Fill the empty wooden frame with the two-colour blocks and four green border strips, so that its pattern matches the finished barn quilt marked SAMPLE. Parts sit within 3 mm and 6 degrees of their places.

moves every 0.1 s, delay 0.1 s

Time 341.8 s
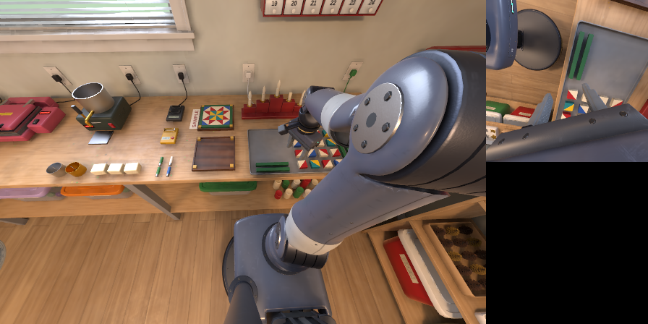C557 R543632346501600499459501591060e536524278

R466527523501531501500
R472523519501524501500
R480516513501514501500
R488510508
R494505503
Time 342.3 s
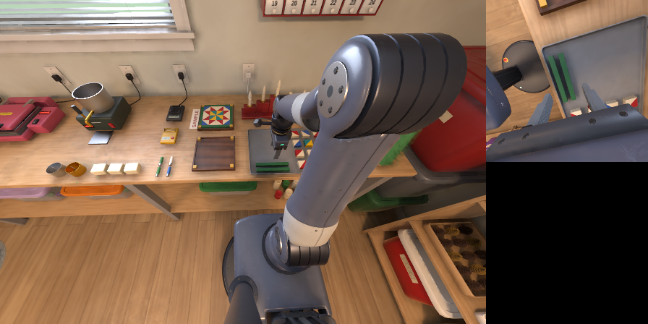C557 R530643355500600500494500600060e534527292

R497502502500500500500
hold
hold
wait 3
R501500499
hold
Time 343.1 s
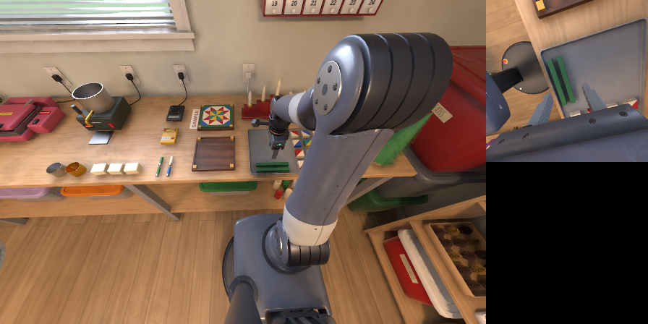C557 R529643355500600500494500600060e533527293

R501499499
hold
hold
R501506499500500500462
R501514499
R501525498
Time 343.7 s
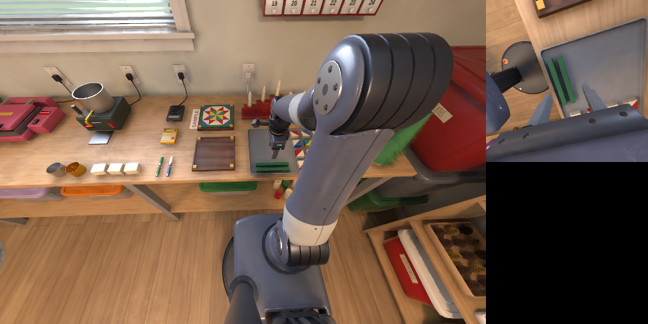C557 R529645355500600500494500600054e533528295

R501533497
R501533498
R501527499
R500519499
R500510499
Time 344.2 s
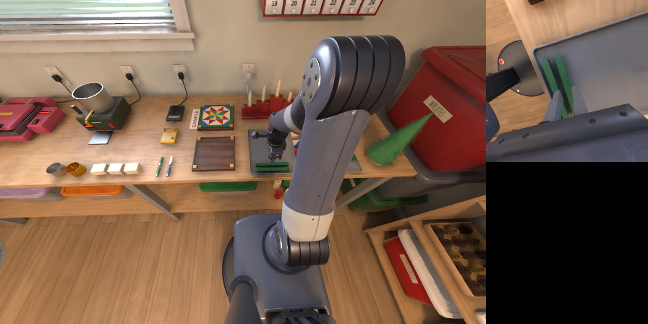C557 R530661354500600500494501600022e533533306

R500505499
R501503499
hold
hold
hold
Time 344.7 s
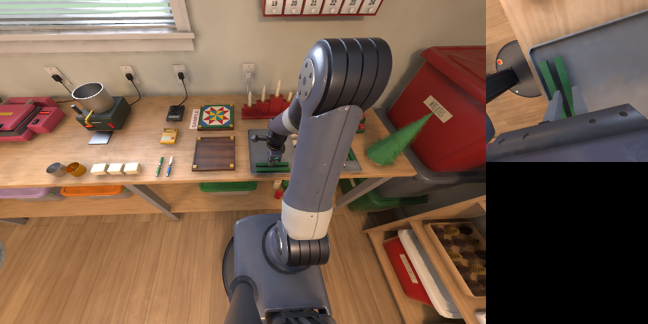C557 R530663354500600500494500600022e532534308

R500504500
R501509501500501500500
R501509501
R501507500
R500505499
R500503499
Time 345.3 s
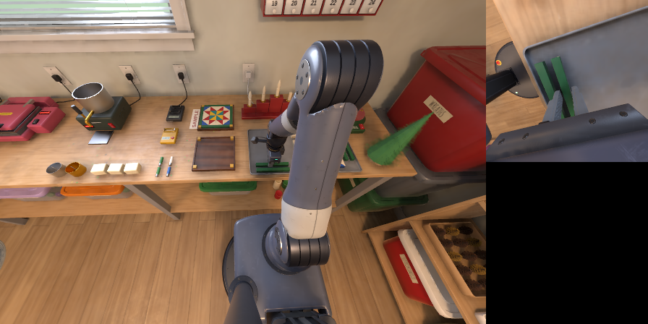C557 R530667354500600500494500600022e532536311

hold
hold
R501500499500501501490
hold
R500500500500500500500
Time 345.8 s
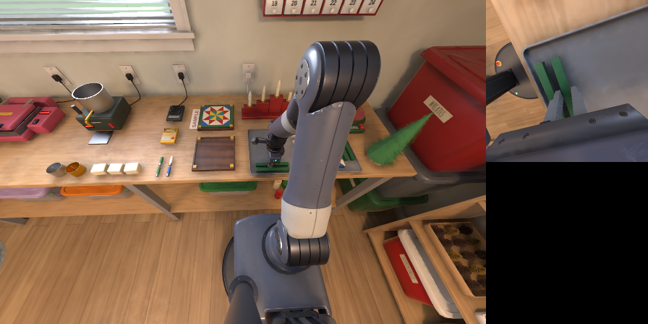C557 R530668354500600500495500600015e532536312

hold
hold
hold
R501493499
R498485500
R488478505
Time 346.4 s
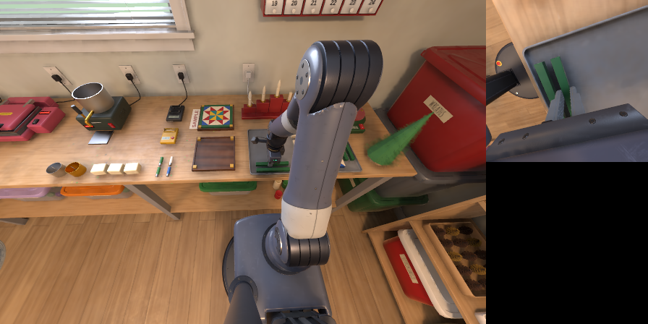C557 R528664355500600500495500600015e532534309

R475476513
R461482521
R451490527
R446496529
R445499529
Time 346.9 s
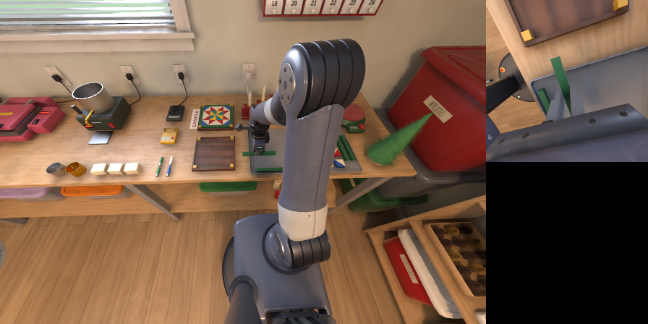C557 R507657366501600499495501600015e523536310

R445499529500499501500
R446499529
R446500529
R446500529
R447500529
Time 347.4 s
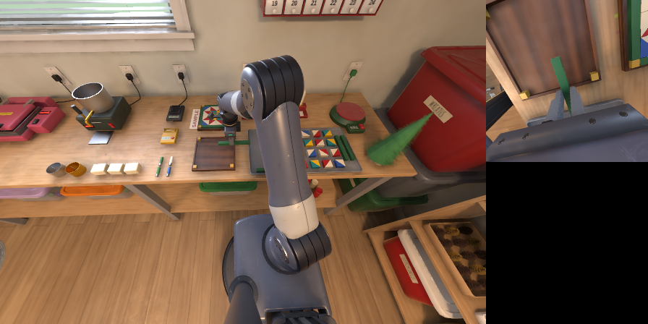C557 R477657382501600499494501600015e507548321

R452501526
R461503521
R471504515
R481504510
R490504505
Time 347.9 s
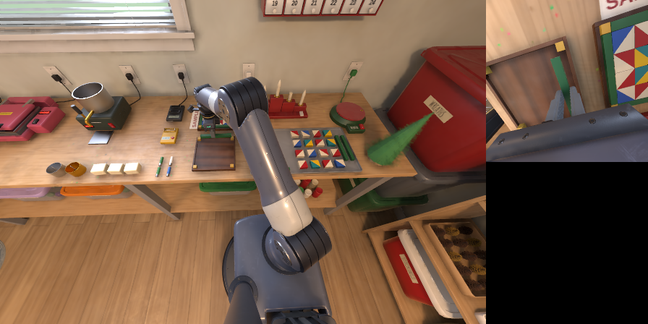C557 R457659392501600499494501600015e497561328

R497503502
R500502500
hold
R501500499
hold
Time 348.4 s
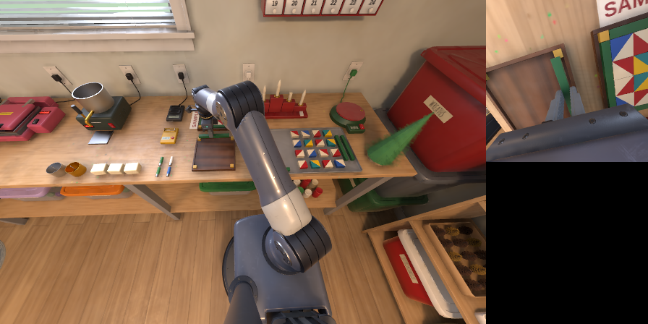C557 R456661393500600499494501600015e496563329

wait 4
R502498499
hold
hold
hold
R503499499500500499500
R505500500500501499500
R505502500500501499500
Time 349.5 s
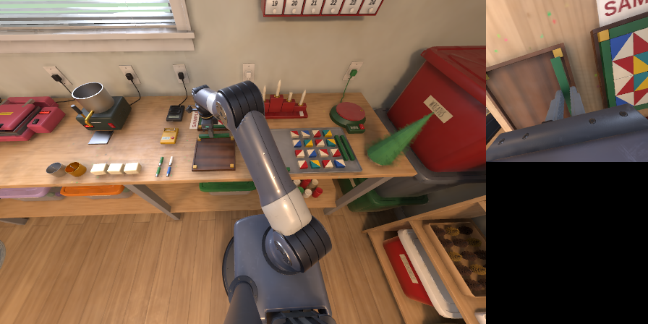C557 R457661393501600499494501600015e496563329

R503503500
R502502499
R501500499
hold
R501499499
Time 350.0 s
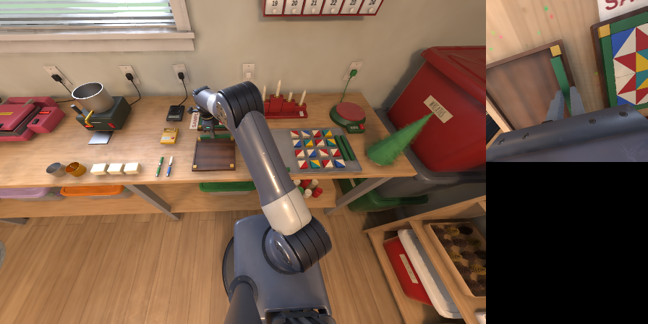C557 R457662393502600499495501600015e496564329

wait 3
R502500499501500499500
R502501499
R501502499500500499500
R501502499500500499500
R500501499
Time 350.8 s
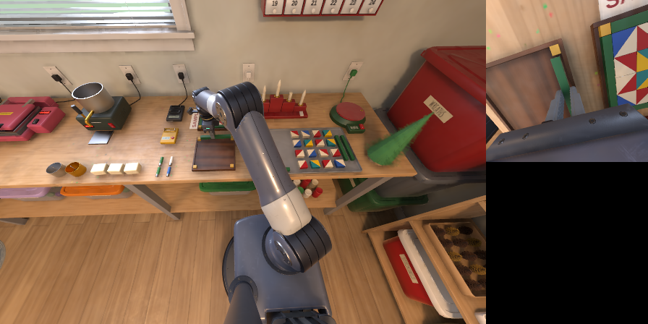C557 R458663393504600500495500600015e495564329

R499500499
R499499499
R500500499
R500501499500500502500
R501502499500500503500
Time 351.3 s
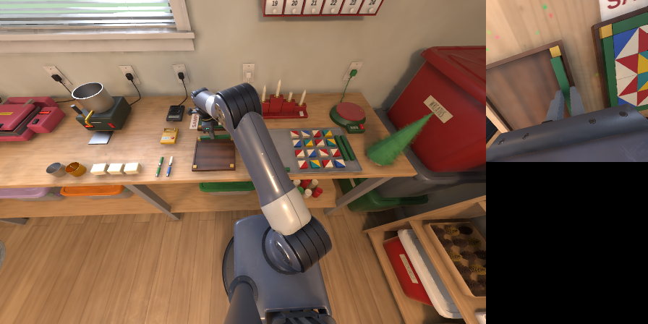C557 R457664393504600500495500600015e495565330

R501503499500500503500
R501505500
R501505500500500501500
R501503501
R501502500
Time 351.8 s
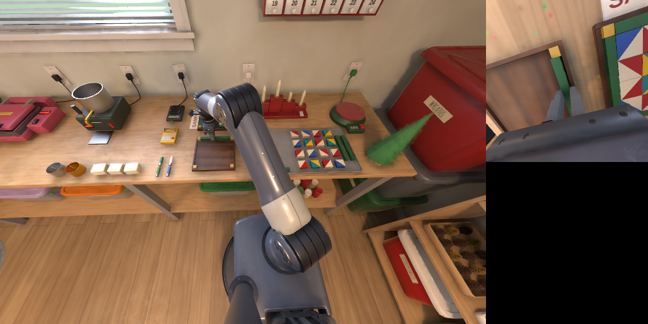C557 R457667393500600500495500600015e495565330

R501502500
R501501499
hold
hold
R501500499500500500510
R501500499500500500507
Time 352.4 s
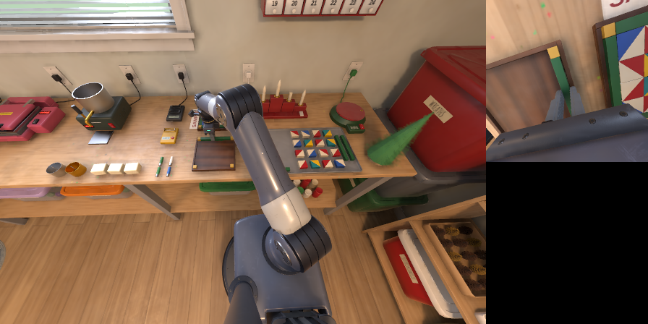C557 R457667393500600500495500600015e495566331

R501500500
hold
hold
hold
R503492498
R506484498
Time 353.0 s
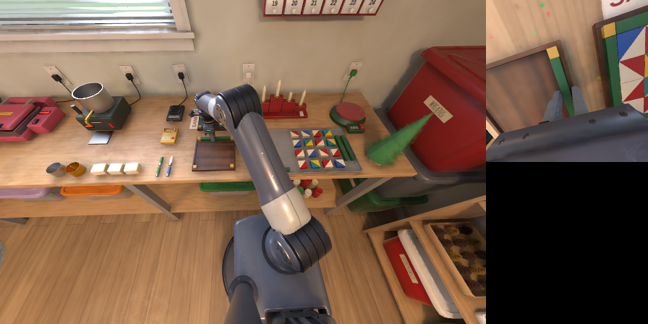C557 R457668393500600500495500600022e495565330

R519479497
R534479496500498500500
R549484495500492500500
R560490494500486500500
R564496493500483500500
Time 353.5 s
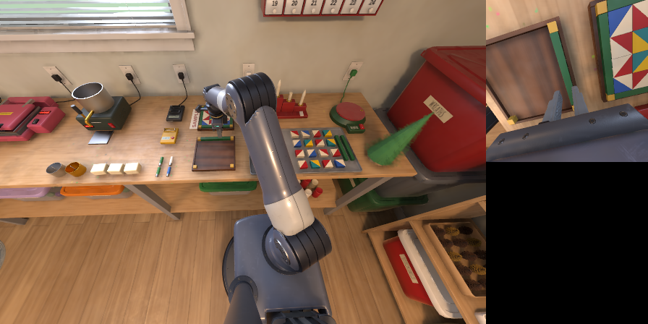C557 R474658392500600500487500599022e507553327

R564498493500481500500
R563499493500481499500
R564499493500481499500
R564500493500481499500
R564500493500482499500
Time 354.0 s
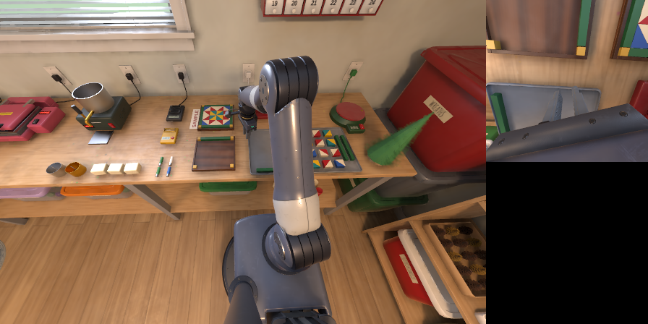C557 R509658389500600500453500588022e524546324

R563499493500482499500
R563499492500481500500
R564499493500481500500
R563499494500481499500
R564500493500481499500
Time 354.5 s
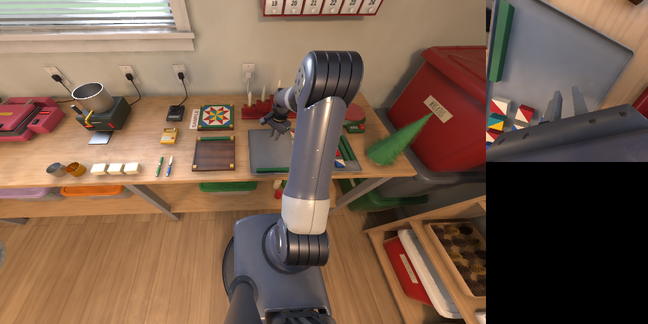C557 R543658386499600500426499567022e541543322

R564500493500481499500
R563499493500481499500
R562499493500481499500
R563499493500481499500
R563499493500481499500
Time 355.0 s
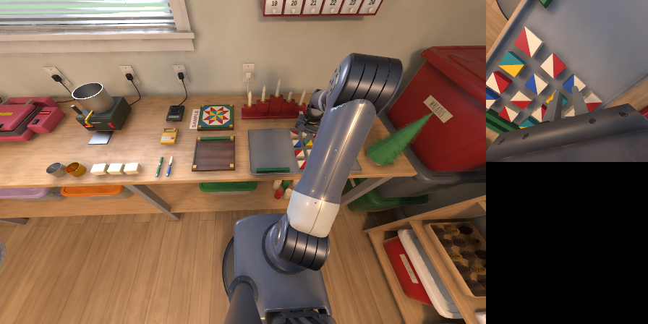C557 R581658383499600500406500533022e557546321

R563500493500481499500
R562500493500482499500
R561501493500482499500
R557503494500484500500
R547506495500489500500
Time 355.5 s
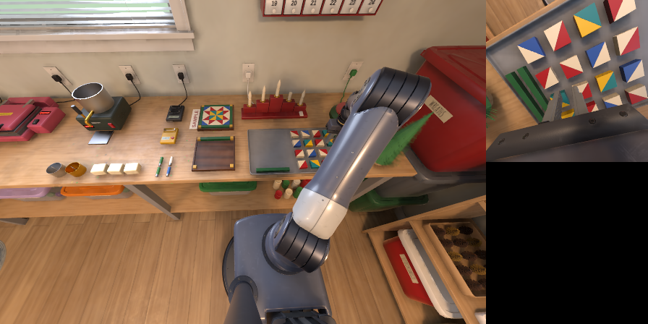C557 R611658380499600499400499502022e574554321

R535508496500494499500
R520508497
R509507498
R503505499
R501503500
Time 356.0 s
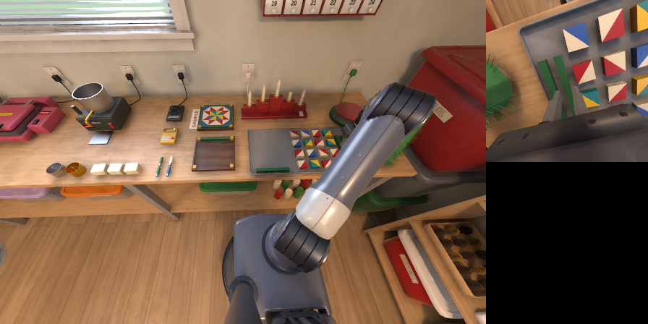C557 R625663379500600499400500494022e580560322

hold
hold
hold
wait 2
R498500499
R497500500
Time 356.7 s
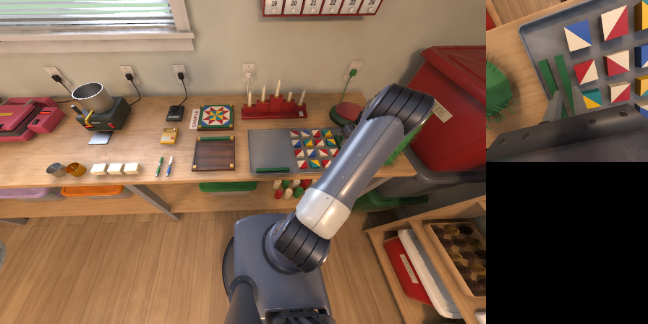C557 R625664379500600499400500494022e580560323

hold
hold
hold
R499504498
R498509497
R498510497
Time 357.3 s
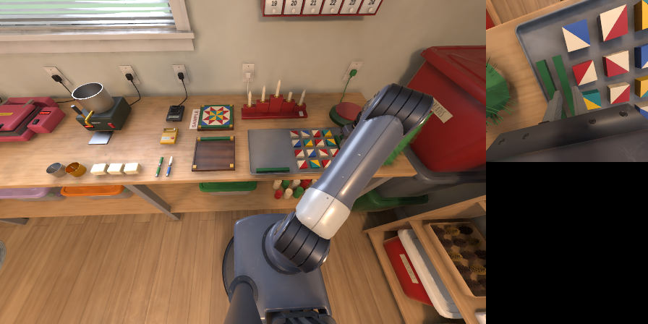C557 R624666379500600499400500494022e580561323

R499508498
R500505499
R500502500
R500501500
hold
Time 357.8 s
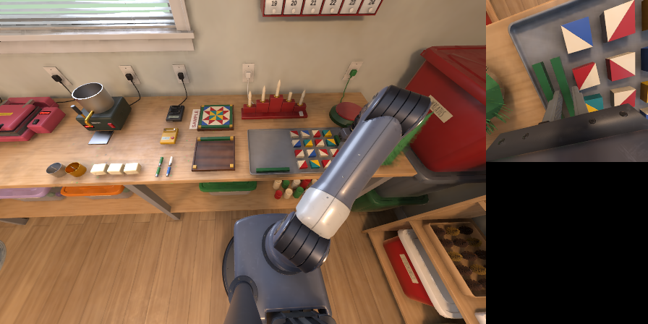C557 R624669379500600499400500494022e581562324

hold
R499499499501500500490
hold
hold
hold
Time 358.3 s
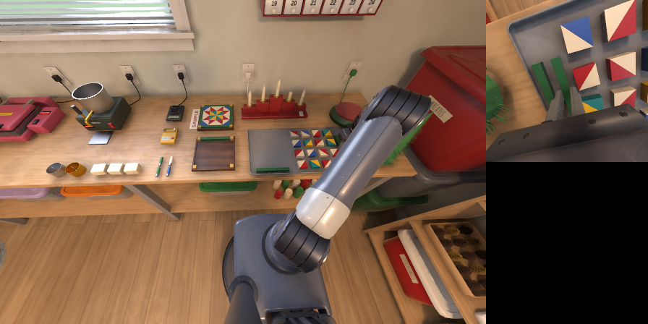C557 R624669379500600500400500494015e581562323

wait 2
R500492499
R497484499
R484477498
R468476498
R452481497
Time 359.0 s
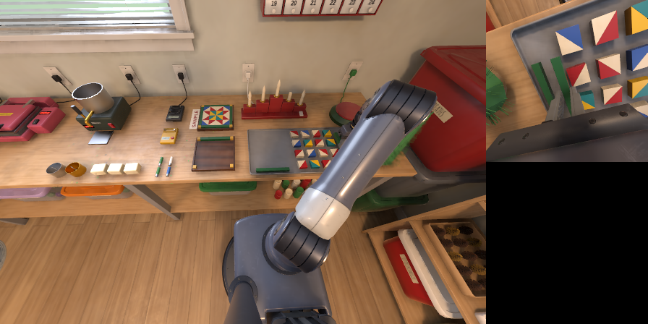C557 R617660378500600500400500494015e575554321

R441490496
R436496496
R435498496
R436499496
R436500496
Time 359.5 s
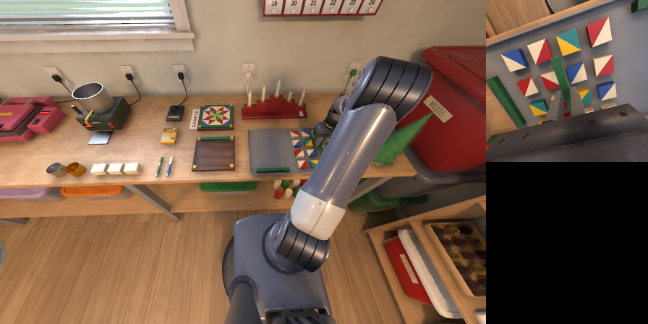C557 R584657376501600500400501494015e558543317

R436500496
R436499496500500501500
R436499496
R436500496
R436500496
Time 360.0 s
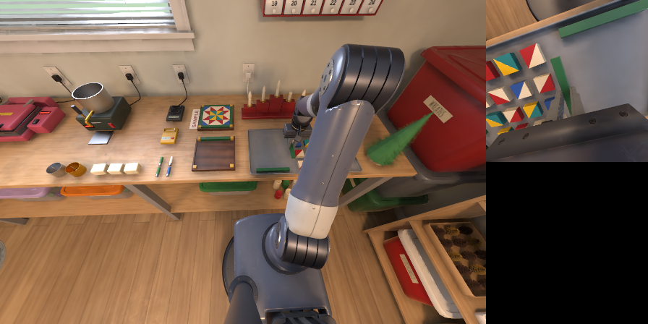C557 R549658374501600500400501494015e541538315

R436500496
R435499496
R435499497
R435499497
R436499496500500502500
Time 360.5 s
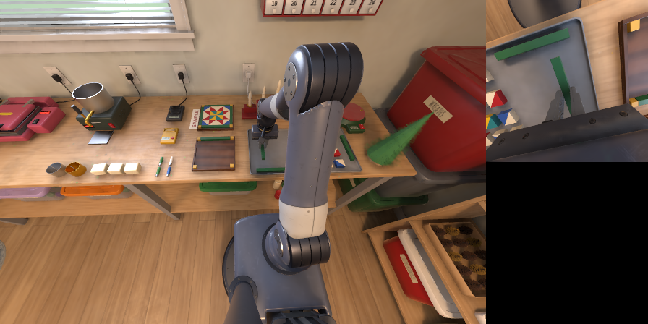C557 R514658371501600500400501494015e525538313

R436499496
R437500497
R436500497
R436499496
R435499496
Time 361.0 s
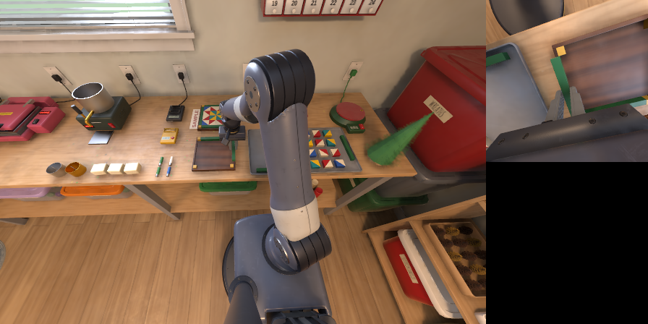C557 R479658369500600500400500494015e509542313

R436499497
R438500497
R442502496
R452504497500499501500
R463506498
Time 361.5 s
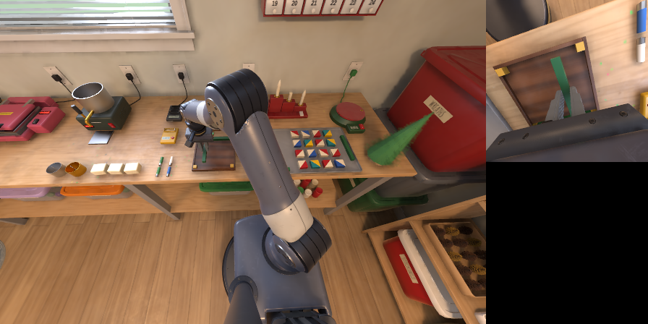C557 R447659367500600500400500494015e492551314

R477506499
R489506499
R497504499
R500502499
hold
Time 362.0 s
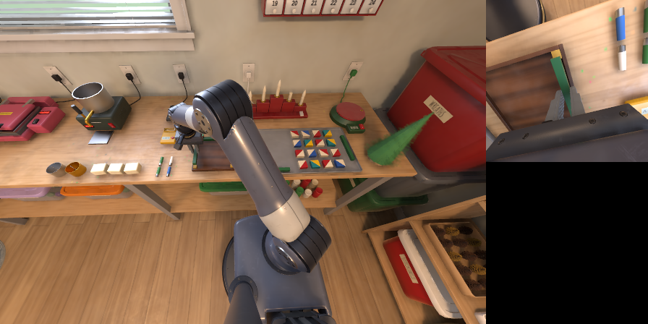C557 R440662366500600500400500494015e488555315

R501500500
hold
hold
R501499499
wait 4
R502499499
hold
hold
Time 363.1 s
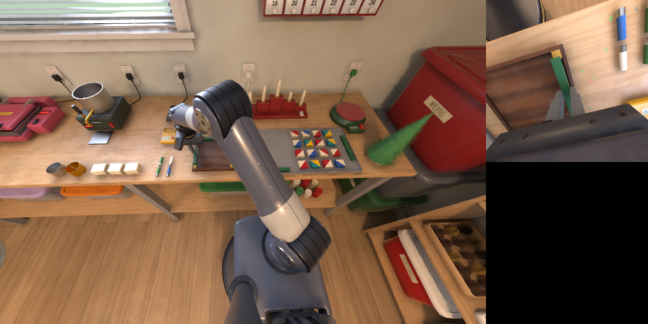C557 R440662366500600500400500494015e488555315

hold
R501499501499501500500
R502499502498502500500
hold
R501499500
hold
